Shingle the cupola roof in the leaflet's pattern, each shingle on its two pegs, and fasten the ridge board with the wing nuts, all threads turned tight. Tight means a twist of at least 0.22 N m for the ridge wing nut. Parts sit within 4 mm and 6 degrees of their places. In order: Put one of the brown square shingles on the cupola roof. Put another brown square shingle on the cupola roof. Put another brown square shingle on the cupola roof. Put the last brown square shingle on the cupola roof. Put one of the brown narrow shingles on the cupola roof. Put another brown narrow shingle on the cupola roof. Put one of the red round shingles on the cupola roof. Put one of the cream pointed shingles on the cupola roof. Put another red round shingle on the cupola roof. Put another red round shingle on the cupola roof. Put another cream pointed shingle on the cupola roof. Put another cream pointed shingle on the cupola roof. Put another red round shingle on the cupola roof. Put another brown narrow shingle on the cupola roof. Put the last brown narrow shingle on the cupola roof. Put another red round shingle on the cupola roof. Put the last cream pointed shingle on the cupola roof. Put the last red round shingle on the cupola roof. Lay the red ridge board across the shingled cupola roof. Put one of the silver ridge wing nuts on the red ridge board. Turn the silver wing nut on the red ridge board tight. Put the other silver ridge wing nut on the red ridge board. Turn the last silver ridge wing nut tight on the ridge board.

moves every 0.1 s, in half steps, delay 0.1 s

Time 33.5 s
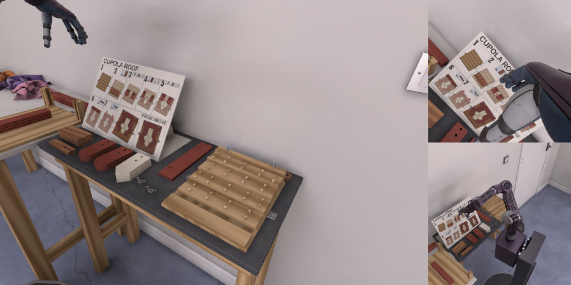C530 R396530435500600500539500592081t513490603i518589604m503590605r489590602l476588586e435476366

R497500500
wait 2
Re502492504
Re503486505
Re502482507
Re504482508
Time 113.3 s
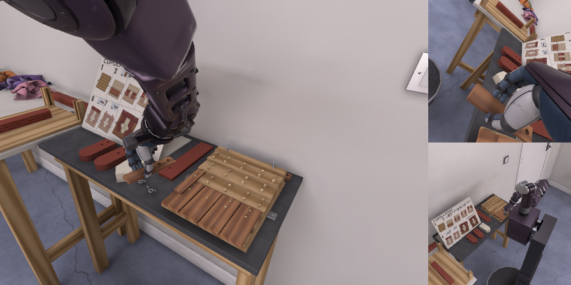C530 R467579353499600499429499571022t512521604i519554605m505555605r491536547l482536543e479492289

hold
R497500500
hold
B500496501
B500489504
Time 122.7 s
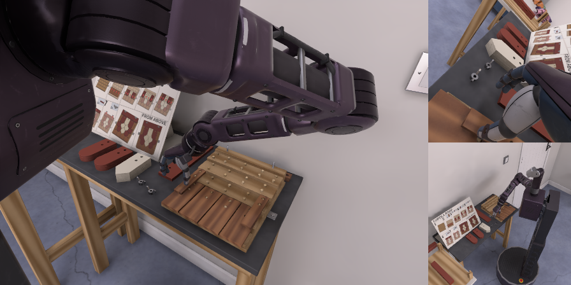C530 R479603381500600501418500558061t513502604i519575606m505576605r492534556l482534549e550530335

R401500552500502500500
R401498552500502500500e432534575
R399498553500502500500e426528573
R401498552500502500500e420526567
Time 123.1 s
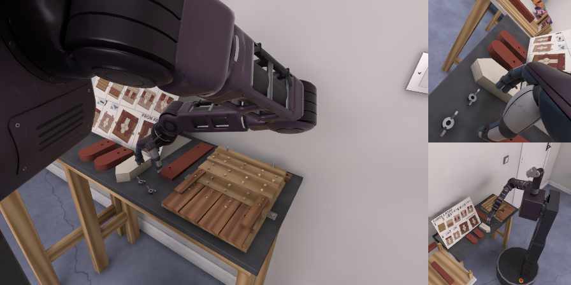C530 R458603392500600500419500559061t513502604i519575606m505576605r492534556l482534549e537539351

R402500551e418522561
R401498552501502502500e411518559
R401498552e409512553
R402500551
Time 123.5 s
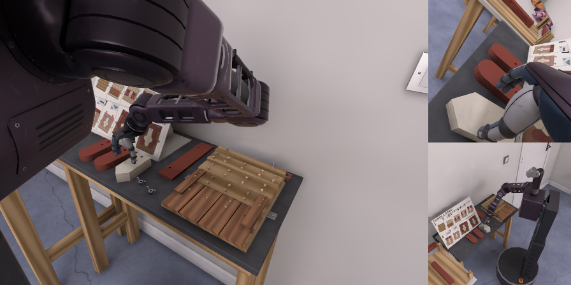C530 R438604403500600499420500560061t513502604i519575606m505576605r492534556l481534549e520543364

R417504541
R441508529
R464508516
hold
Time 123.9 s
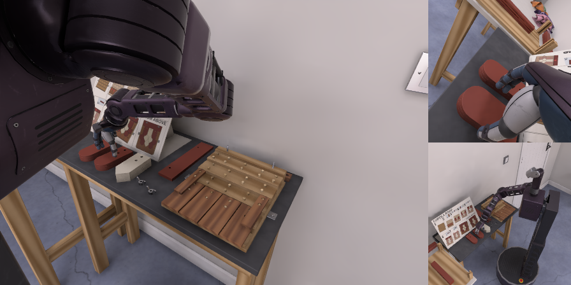C530 R423605411500600500420500560061t513502604i519575606m505576605r492534556l481534549e503545372

hold
R500500500500502500500
hold
R499500498
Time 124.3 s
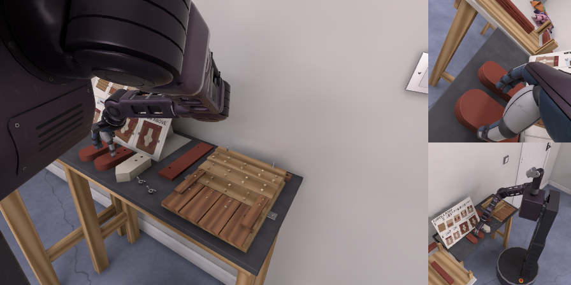C530 R422605412500600500420500561061t513502604i519575606m505576605r492534556l481534549e501545372

hold
R499510496
R498518494
R496520495
R496514498
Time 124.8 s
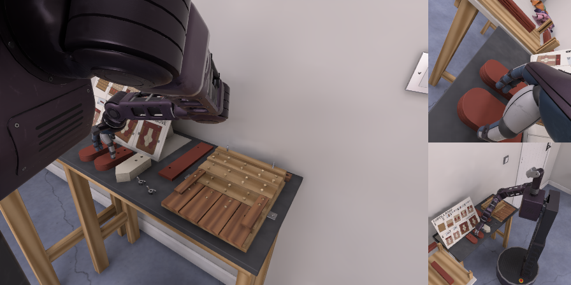C530 R422607411500600499420500561061t513502604i519575606m505576605r492534556l481534549e500546372

R499514498
R499518498
R499516498
R499512498
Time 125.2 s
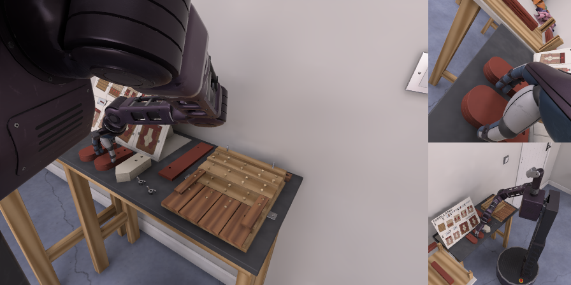C530 R422610411500600500420500561061t513502604i519575606m505576605r492534556l481534549e499548371

R499508498
R499506498
hold
hold
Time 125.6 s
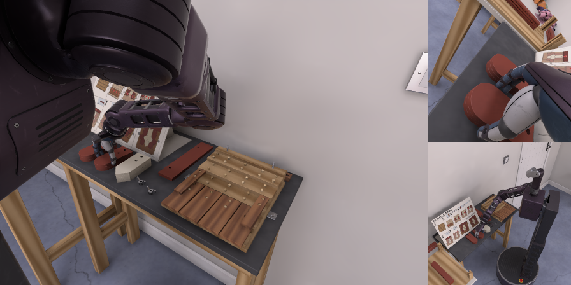C530 R422612411500600500420500561061t513502604i519575606m505576605r492534556l482534549e499549370

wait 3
R499500498
hold
hold
Rt500506500i501492499m500495500l501499501
R499500498
Ri500496500m500495500
Rt500499500i500501500m500495500
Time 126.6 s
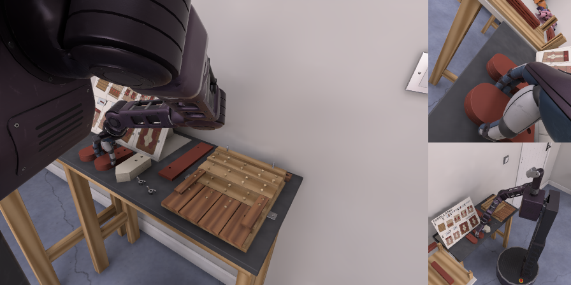C530 R422613411500600500420500561053t513505604i520570605m505572605r492534556l482533550e499549370

Rt500502500i499498500m500499500
Rt500507500i500495500m500498500r500500499l500500499
Rt501513500i499493500m500497500r500500497l500500498
Rt501514499m500495499l501500498
